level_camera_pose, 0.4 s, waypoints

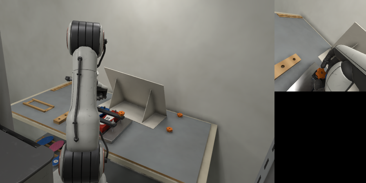R -200 595 1112, 1 100 4, 15 -4 99, 25, tips 23 34 154, 24 99 156, 9 62 101, -14 58 89, -31 56 79. Base. Camera 683, 4 39 92, 99 -11 0
R450649528501600504515496599025t500500500i500500500m500500500r500500500l500500500 B500500500

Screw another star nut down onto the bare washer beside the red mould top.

R451645528501600504515496599025t499499500i500500501m500500504r500500504l501498505
